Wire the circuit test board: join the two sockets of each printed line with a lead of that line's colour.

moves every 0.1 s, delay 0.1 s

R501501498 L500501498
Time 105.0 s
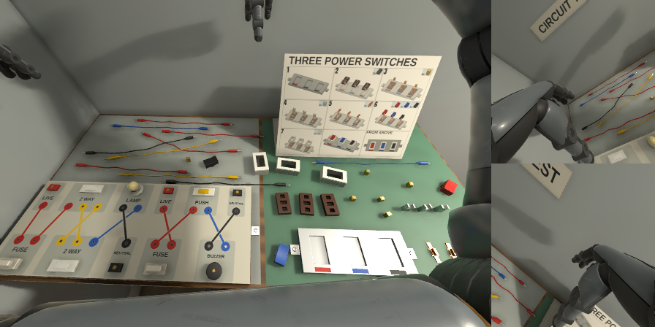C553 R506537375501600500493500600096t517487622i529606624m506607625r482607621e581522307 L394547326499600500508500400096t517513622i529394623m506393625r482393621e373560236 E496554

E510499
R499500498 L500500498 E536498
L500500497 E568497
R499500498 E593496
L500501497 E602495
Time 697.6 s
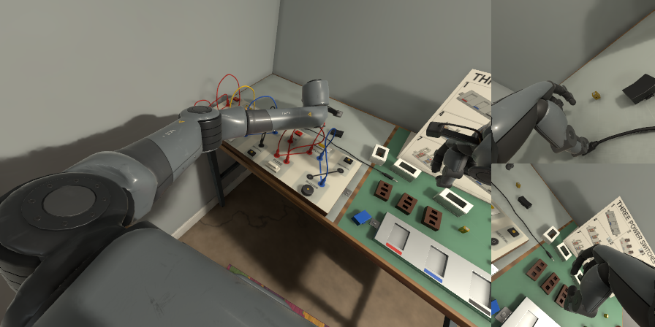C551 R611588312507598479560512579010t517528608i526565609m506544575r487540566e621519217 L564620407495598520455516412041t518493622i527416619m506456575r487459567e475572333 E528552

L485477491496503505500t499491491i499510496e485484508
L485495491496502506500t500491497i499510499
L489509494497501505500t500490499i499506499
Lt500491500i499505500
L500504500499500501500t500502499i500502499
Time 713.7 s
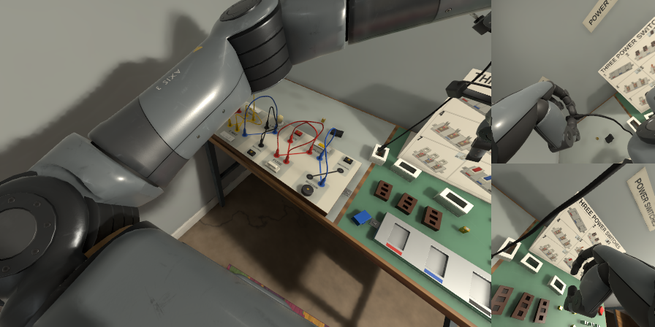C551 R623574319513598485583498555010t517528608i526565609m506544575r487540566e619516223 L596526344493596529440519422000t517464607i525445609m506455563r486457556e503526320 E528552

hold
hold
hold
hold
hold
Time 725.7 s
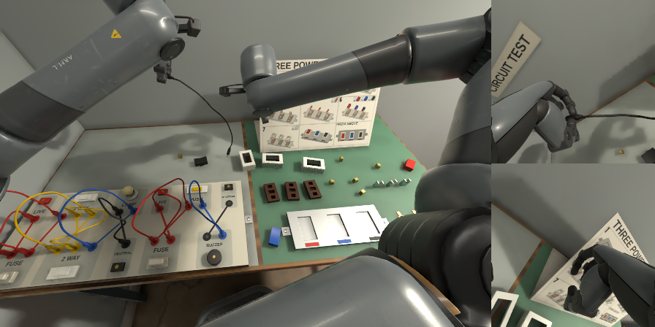C550 R516590375521598497512500599010t517528608i526565609m506544575r487540566e586519313 L447559369483598505523509403000t516464607i525446608m506455563r486457556e405550278 E480550

L465531496499499498500e482516482
L466531496499499498500e484512483
L466532496499498498500
L467534496499498498500
L468534496
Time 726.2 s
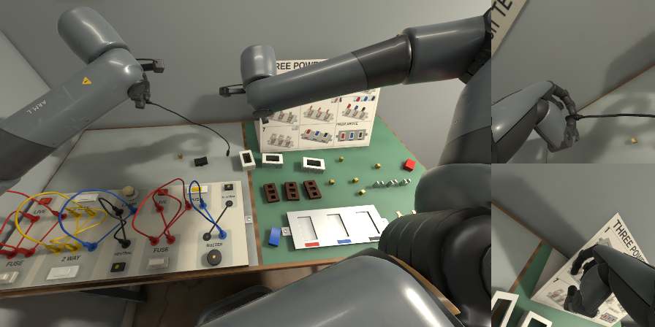C550 R516590375521598497512500599010t517528608i526565609m506544575r487540566e586519313 L427576367487599504527507404000t516464606i525446608m506455563r486457556e393559267 E480550

L468534496499499498500
L469535496499498498500
L470536496500498498500t505488496
L471537496500498498500
L472537496
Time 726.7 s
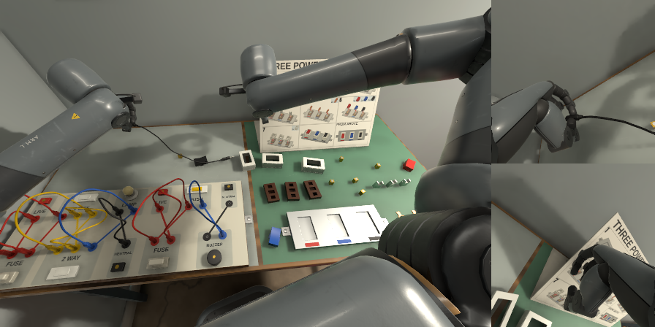C550 R516590375521598497512500599010t517528608i526565609m506544575r487540566e586519313 L410595365490600502529504405000t516464607i525446608m506455563r486457556e387567256 E480550

L473538496499499498500e500510494
L475539497499498498500e502510497
L476539497500498498500e503511498
L481534497
L485527497500499499500
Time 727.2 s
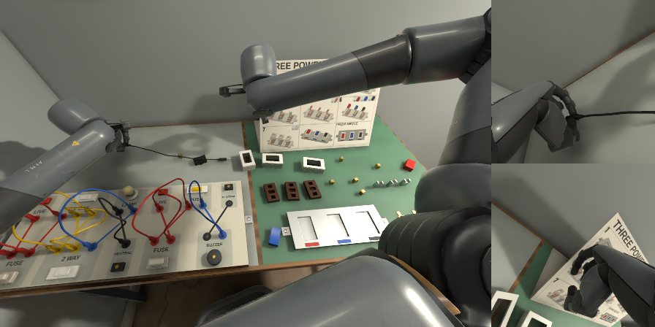C550 R516590375521598497512500599010t517528608i526565609m506544575r487540566e586519313 L395616364494600500532502405000t516464607i525446608m506455563r486457556e386573249 E480550

L492520498
L497515498
L499510499
L500507499
L501504498
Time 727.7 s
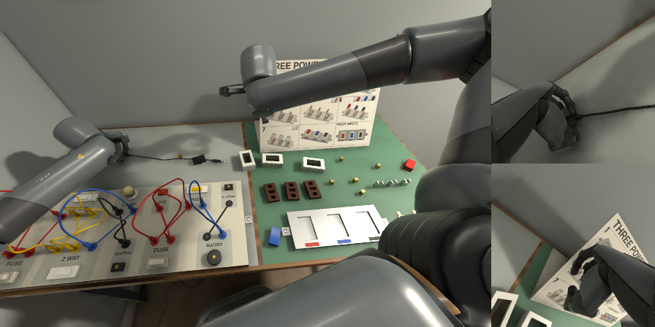C550 R516590375521598497512500599010t517528608i526565609m506544575r487540566e586519313 L390627363495600500533501406000t517464607i525446608m506455563r486457556e386576248 E480550

hold
hold
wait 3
L500500498
hold
L501500498
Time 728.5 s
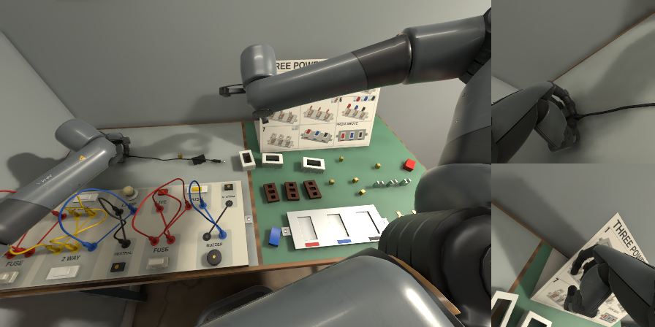C550 R516590375521598497512500599010t517528608i526565609m506544575r487540566e586519313 L390628363495600500533501406000t517464607i525446608m506455563r486457556e387577248 E480550

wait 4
Lt504491496i499511492
Lt501497499i499504498
Lt500501500i500499500
Lt500501500
Lt500502500i500498500
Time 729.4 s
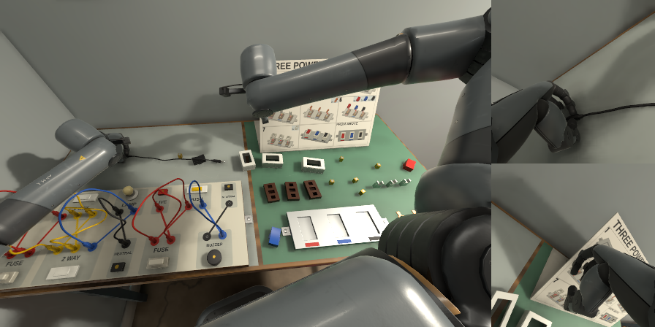C550 R516590375521598497512500599010t517528608i526565609m506544575r487540566e586519313 L391628363495600500533501406000t516466607i525445609m506455563r486457556e387577248 E480550

Lt500502500i500498500
Lt500506501i501493500m500500502r500501502
Lt501505500i501493500m500501505r500501505
Lt501503500m500502507r500501505
Lm500501507r500501505
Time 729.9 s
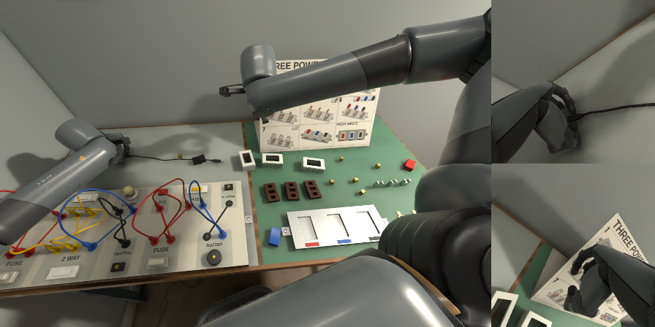C550 R516590375521598497512500599010t517528608i526565609m506544575r487540566e586519313 L391628363495600500533501406008t517471608i525438609m506455566r487458558e387577248 E480550

Li500499500m500500506r500501505
Lr500501505
hold
Lm500500501
hold
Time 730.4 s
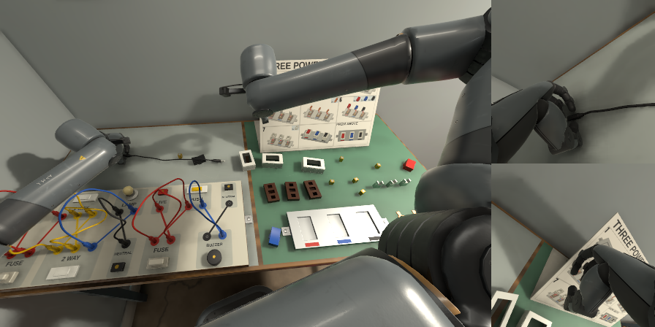C550 R516590375521598497512500599010t517528608i526565609m506544575r487540566e586519313 L391628363495600500533501406010t517472608i526436609m506456574r487460566e387577248 E480550

hold
Le502494509
Le498484510
Le497478511
Le497474510
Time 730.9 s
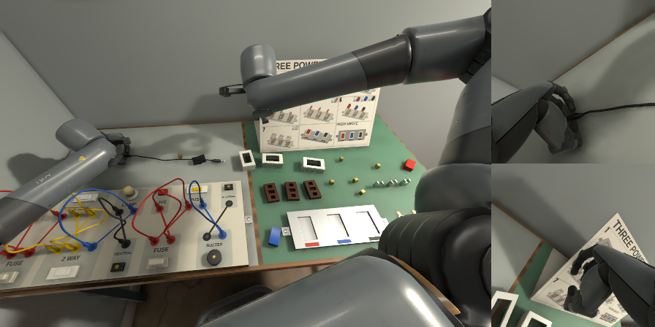C550 R516590375521598497512500599010t517528608i526565609m506544575r487540566e586519313 L391628363495600500533501406010t517472608i526436609m506457575r487460567e385573248 E480550

Le499475512
L499500498e501478513
Le502478513
Le503478513
Re492499505 L500500498e503484513
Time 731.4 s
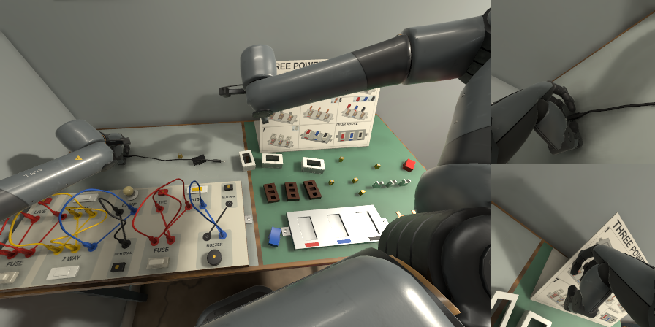C550 R516590375521598497512500599010t517528608i526565609m506544575r487540566e586519313 L391628363495600500533502405010t517472608i526436609m506457575r487460567e382559250 E480550

hold
hold
hold
hold
R497503498500500501500 L500488497502499500500
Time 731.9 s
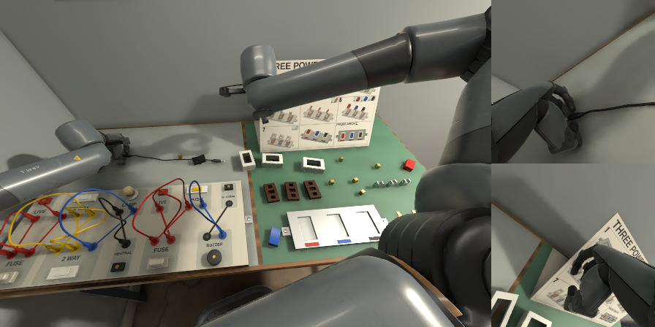C550 R516590376521598497512500599010t517528608i526565609m506544575r487540566e586519313 L391628363495600500533502405010t517472608i526436609m506457575r487460567e382554252 E480550

R492506497 L498475496504499501500
R479511494501501502500 L493465495506500502500
R466517492502502502500 L489463493507501503500
R457522492502501502500e456508523 L487472493506501503500
R454524492502501501500 L489484494504501504500
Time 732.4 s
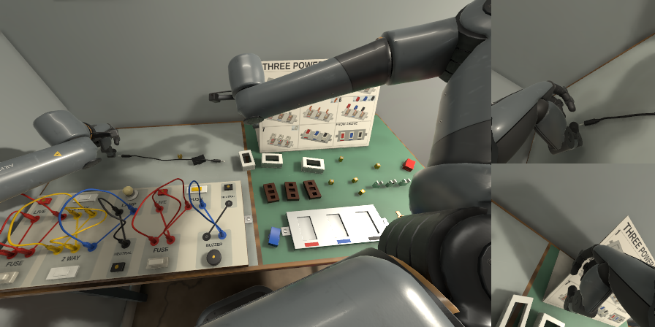C550 R507595374518598498513500599010t517528608i526565609m506544575r487540566e579520318 L387614362492599508533511406010t517472608i526436609m506457575r487460567e379549245 E480550

R455524493503501500500 L494494497502501505500
R457526493503501499500 L499500498500501505500e502500509
R467525494504501498500 L502508499498502505500
R478522496504501498500 L503511500497502505500
R490514497 L502510499497501503500
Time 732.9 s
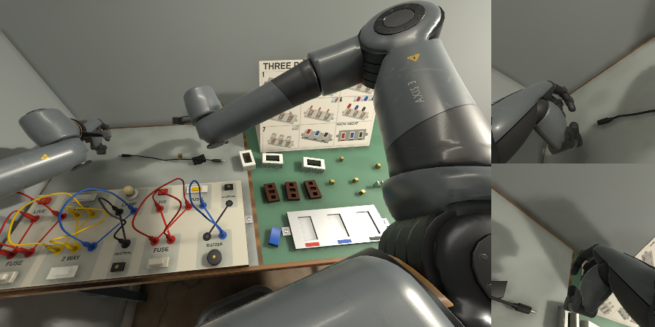C550 R484608371520598502515495599010t517528608i526565609m506544575r487540566e555526326 L384610361483598511529516406010t517472608i526436609m506457575r487460567e379547243 E480550

R498505498501500500500
hold
hold
hold
hold
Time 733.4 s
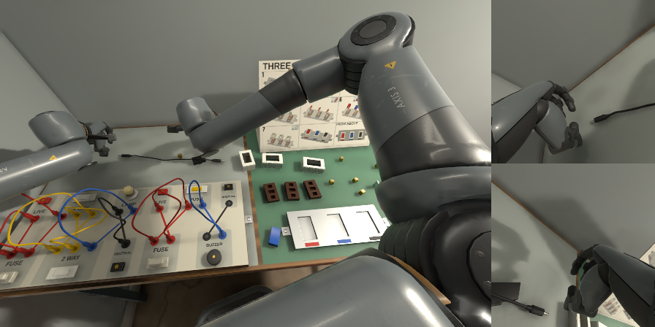C550 R481611370521598504516492598010t517528608i526565609m506544575r487540566e551529327 L385613361481598509528514405010t517472608i526436609m506457575r487460567e379548245 E480550

hold
R501500499
hold
L500501499
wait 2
L508506500498501507500
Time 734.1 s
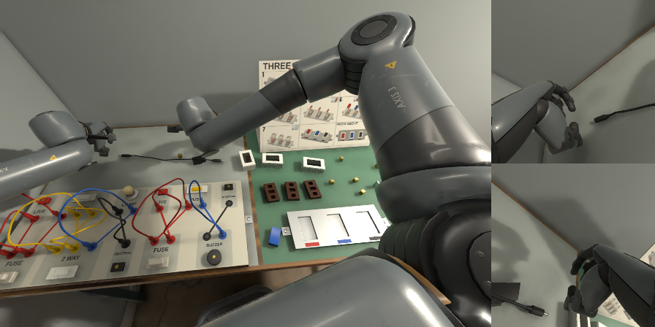C550 R481611370521598504516493598010t517528608i526565609m506544575r487540566e552529327 L384613361481598509528514405010t517472608i526436609m506457575r487460567e379548244 E480550

L514513503496502513500
L517518505496503515500
L516519505496503515500
L513520502496503515500
L510519501496502514500
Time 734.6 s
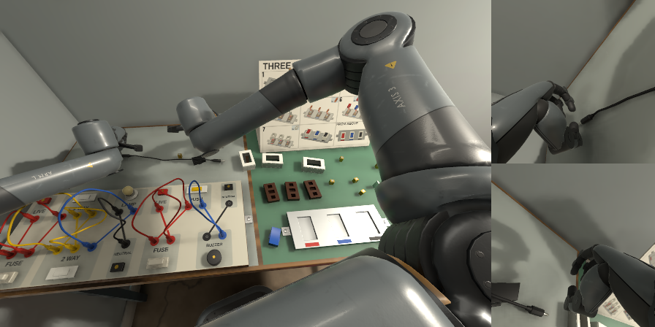C550 R481611370521598504516493598010t517528608i526565609m506544575r487540566e551529327 L391620363459591503520513403010t517472608i526436609m506457575r487460567e383552253 E480550

L505516500498501508500
L502512499499501503500e508506511
L500510498
L501507498
L501505498
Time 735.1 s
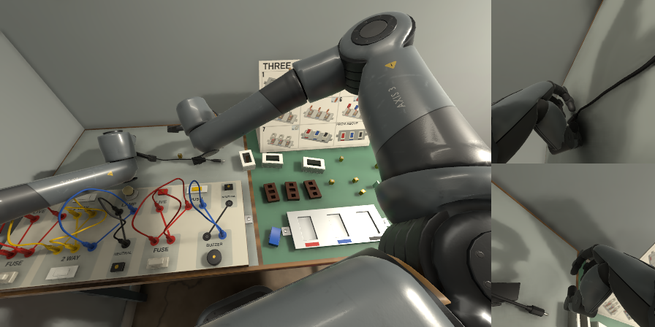C550 R481611371521598504516492598010t517528608i526565609m506544575r487540566e551529327 L392627364449586502517512402009t517472607i526436609m506457575r487460567e386556258 E480550

hold
hold
L501503498t500496500i499505500
L501502498
hold
Lt500498500i499505500
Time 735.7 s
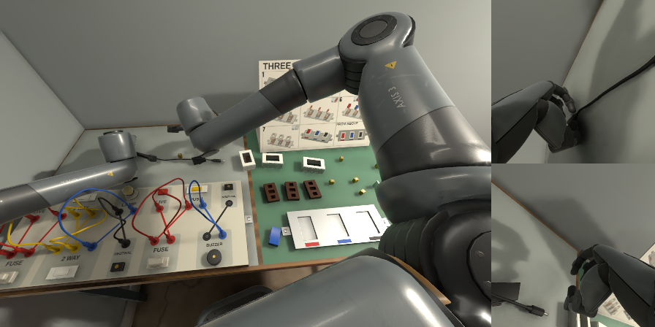C550 R481611370521598504516493598010t517528608i526565609m506544575r487540566e551529327 L392627364449586502517512402004t517468607i525439609m506457575r487460567e386556258 E480550

hold
Lt500498500i499504500
Lt500497500i499504500
Lt500497500i499504500
Lt501499499i500501499
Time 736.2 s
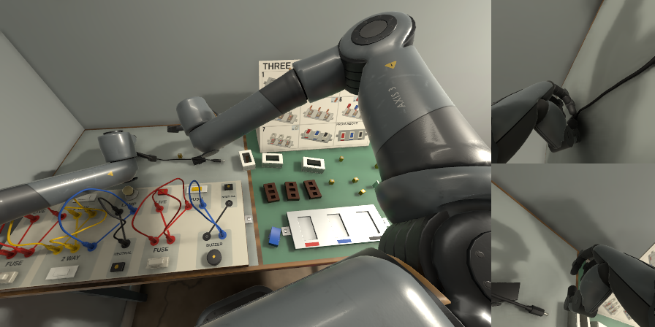C550 R481611370521598504516493598010t517528608i526565609m506544575r487540566e551529327 L392627364449586502517512402000t517466608i525444609m506457575r487460567e386556258 E480550

Lt501496497i499504497m500500498r500500498
Lt502492496i500508495m500500497r500500497
Lt501491496i499509495m500500497r500500497
L500500498500500499500i499510495m500500497r500500497
L500492498500500496500t502490496m500500497r500500497
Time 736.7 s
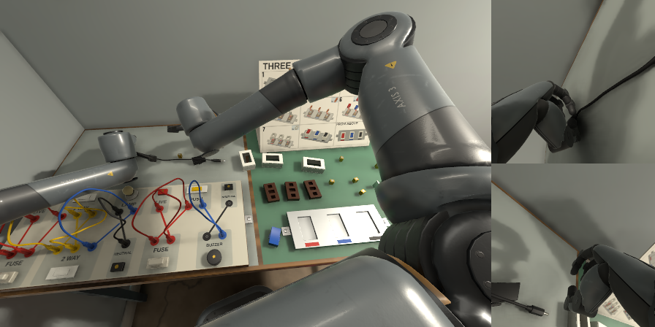C550 R481611370521598504516493598010t517528608i526565609m506544575r487540566e551529327 L392627364449586502517512402000t517465607i525444608m506456571r487460563e386556258 E480550

L500484498500500492500t502492497i499509496m500500497r500500497
L500478498500499488500t502495498i499505497m500500497r500500497
L501478498500499486500t502496499m500500497
L502482498500499485500m500500497r500499497
L502487499499499484500m500500497
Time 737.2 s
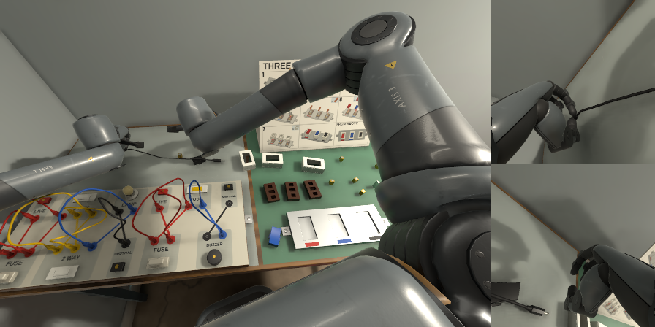C550 R481611371521598504516493598010t517528608i526565609m506544575r487540566e551529327 L393618364467594501520508402000t516465607i525445609m506456567r487459559e383552254 E480550

L502492499499500484500m500499498e501493503
L501496498500500485500r500499499e500497503
Re493502500 L500499498500499488500
L500500498500499491500
L501498499501500495500
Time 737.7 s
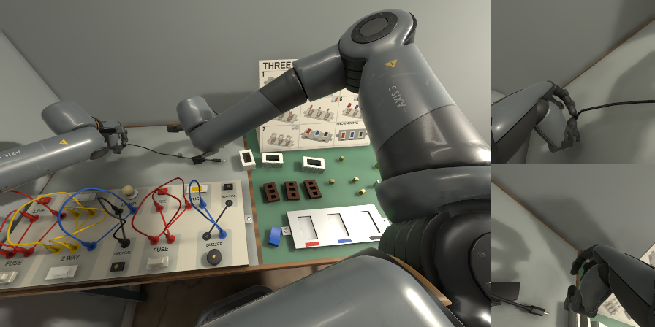C550 R481611371521598504516492598010t517528608i526565609m506544575r487540566e551528327 L394615364493600500523502403000t517465607i525445609m506455564r486458557e382548250 E480550

L501500498500500498500
hold
L500501499
hold
hold
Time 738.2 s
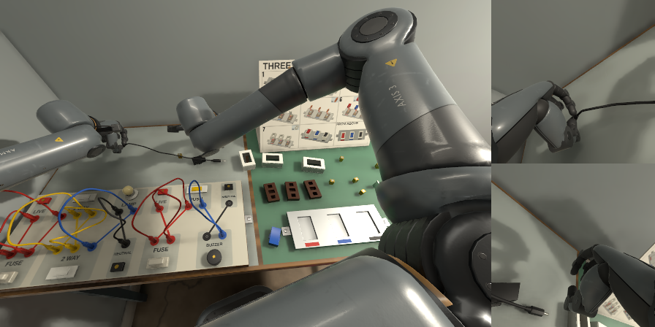C550 R481611370521598504516493598010t517528608i526565609m506544575r487540566e551528327 L394615364496600500523501403000t517465607i525445609m506455564r486458557e381548250 E480550

hold
R496504492500500493500
R492508485500500486500
R488511481501500483500
R488514481501500483500
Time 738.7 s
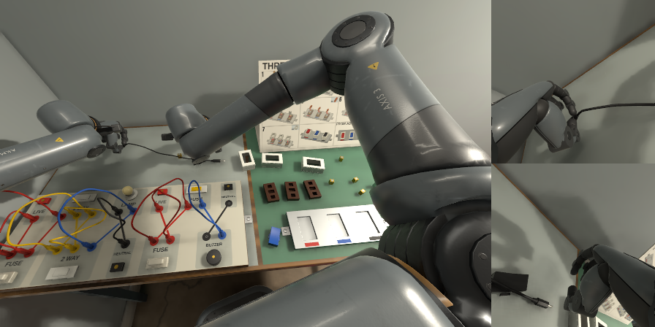C550 R479613367533594504515490598010t517528608i526565609m506544575r487540566e544529327 L394615364496600500523501403000t517465607i525445609m506455564r486458557e381548250 E480550

R490516482500499483500
R492516484500499483500
R493515488500500484500
R494514491500500485500
R497513495500500490500
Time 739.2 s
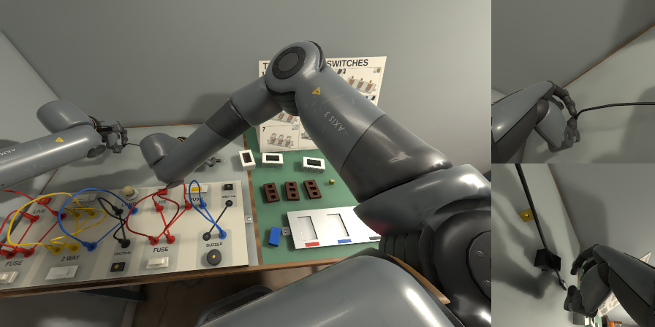C550 R475621359561579505510486598010t517528608i526565609m506544575r487540566e524537324 L394615364496600500523501403000t517465607i525445609m506455564r486458557e381548250 E480550

R500511498
R502509499
R502508499e496506498
L501500498
hold
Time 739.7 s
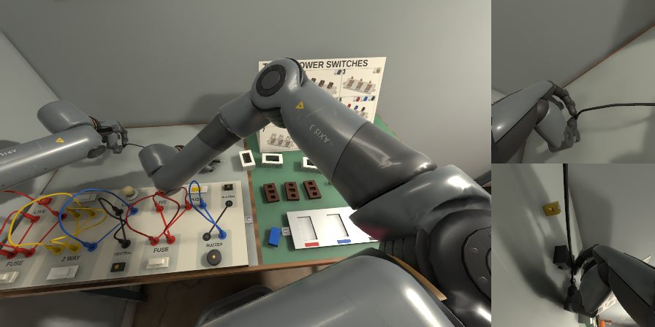C550 R474626359566575505510485598009t517528608i526564608m506544575r487540566e518543322 L394615364496600500523501403000t517465607i525445609m506455564r486458557e381548250 E480550

R501504498
hold
R501503498t501502500i500498501
R501502498t500504500i499496500
R501501498
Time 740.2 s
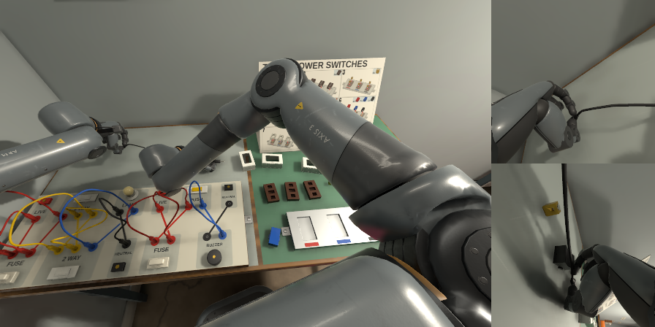C550 R474626359566575505510485598008t517529608i526564609m506544575r487540566e518542322 L394616364496600500523501403000t517465607i525445609m506455564r486458557e381548250 E480550

Rt500503500i500495500
Ri499495500
hold
Rt500502500i499495500
Rt500503500i500495500
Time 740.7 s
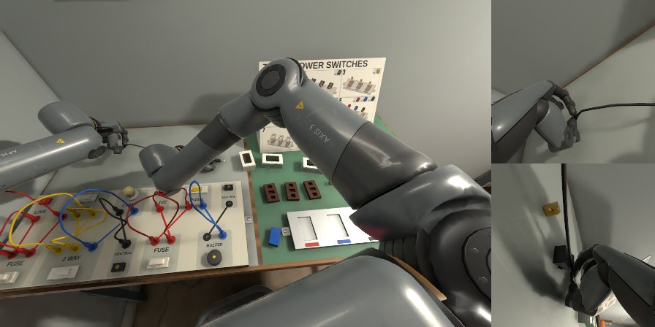C550 R474626359566575505510485598002t517533608i525558609m506544575r487540566e518542322 L394616364496600500523501403000t517465607i525445609m506455564r486458557e381548250 E480550

Rt500501500i500498500
Rt501502498i500497498m500500499
Rt501506496i499494496m500500497r500500497
Rt501510495i499491494
Rt501508496m500500497r500500497
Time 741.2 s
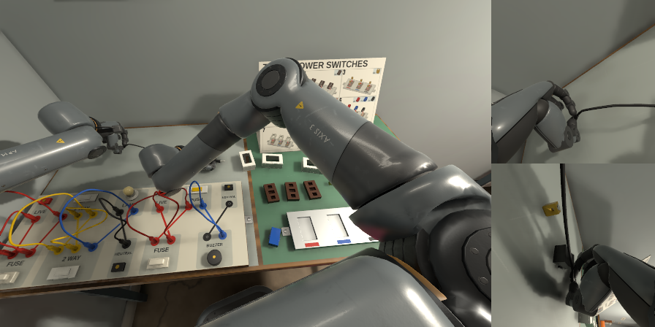C550 R474626359566575505510485598000t517535606i525557608m506544573r487540565e518542322 L394616364496600500523501403000t517465607i525445609m506455564r486458557e381548250 E480550

Rt502508497i499490495m500500497r500500497
Rm500500497r500500497
Rm500500497r500500497
Rm500500497r500500497
hold
R501501498500499501500m500500497r500501498
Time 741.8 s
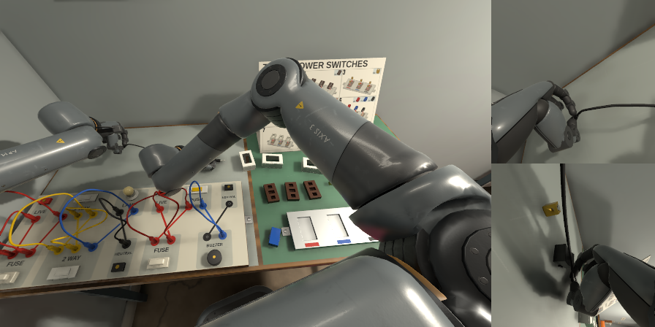C550 R474626359566575505510485598000t516536606i525556608m506544568r487540560e518542322 L394616364496600500523501403000t517465607i525445609m506455564r486458557e381548250 E480550

R501495499499498504500 L501496498501497498500
R502486499498496507500 L502491497502493496500
R504476500497495511500t502505499i499493496m500501498r500501499 L506486495503490495500
R505469500496494514500t502503499i499494496 L511483492503489493500
R507466500495493515500t502505499i499493496r500501499e539474505 L517481490503488492500
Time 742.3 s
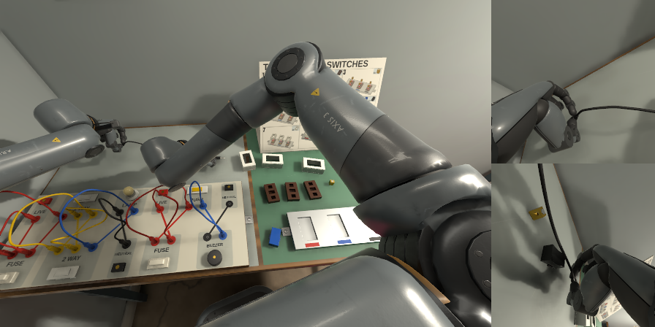C550 R475620359557582506505489599000t516536606i525556609m506544564r487542557e526536325 L396612363501600503532502405000t517465607i525445609m506455564r486458557e381547248 E480550

R507465500495492515500t502506498i499492495e541476502 L520481489503487493500
R508465501494493515500t502508497i499491494e544481500 L524481487503488493500
R509466502494494514500i499490494e543484497 L528480485502488492500
R510467502494494514500 L532480484502488492500t502496499m500500499r500499500
R510468503494493515500t503508497 L534479483502488492500t502495498i499506495
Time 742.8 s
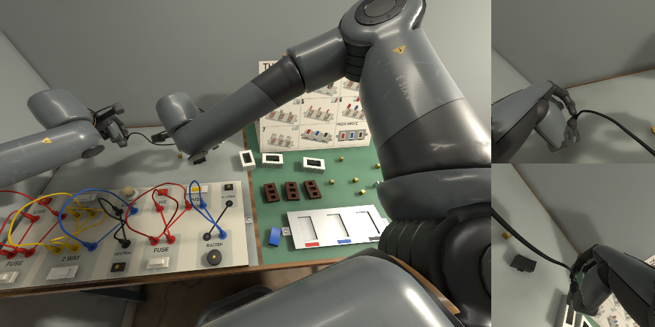C550 R477601360531595504493498600000t516535606i525556609m506545563r486543557e551521325 L408601358514598510553501415000t517465607i525445609m506455564r486458557e379545244 E480550

R510469504494494515500 L536479482502488493500t502494498i499507495
R510472504494494515500 L537480481501488493500t502493497i499508495
R509474504493494515500 L539480481501488492500t502492496i499509494
R509476504493494514500t503507497i500491494e527500489 L538480481501488492500t502491496i499510493e506495515
R509478505493495515500t503506498i500492495e524501489 L538480481501488493500t502490496
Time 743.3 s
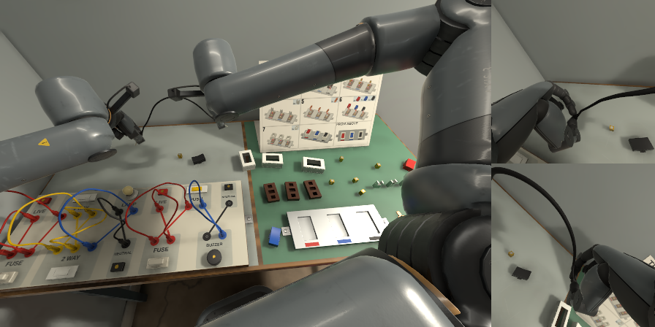C550 R481584362504600494480506598000t516535607i525556609m506545563r486543557e575518319 L428589349525595519571495430000t517466608i525445609m506455563r486457557e379542245 E480550

R508481505493495515500t502503499i499495496e520504491 L536481482500489493500
R507485505494495515500t502502500i500496497e517506493 L533484483500489493500t503490496
R506488505493495515500e513506495 L530486485500488493500
R505492504493495515500 L526488487500488494500t503491497i499510494
R503494503493496515500t501504499 L521490490499489494500t502492497i499509494
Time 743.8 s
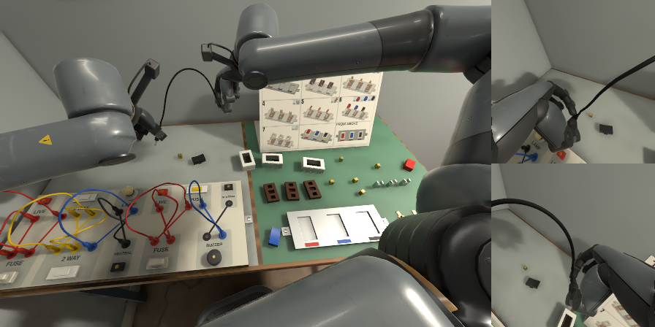C550 R484574364477595481467511594000t518534607i525556608m506545563r486543557e589519312 L447579340533590528584486448000t517465608i525445609m506455563r486457557e383539253 E480550

R502498501494497513500 L513493493499490494500t502496498i500506496
R501499500496498509500 L506497496500492496500i500505496
R501500499498499504500 L503499497500496498500
hold
L500501499i500505497
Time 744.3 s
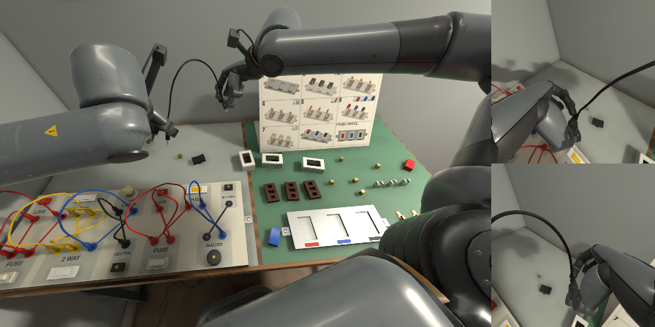C550 R484572366460587471460512591000t518534608i525556608m506545563r486543557e594522309 L453575337535588533590478462000t518466608i525445608m506455563r486457557e386539258 E480550

L500501499500500500500
hold
hold
R500500498
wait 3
B498500500
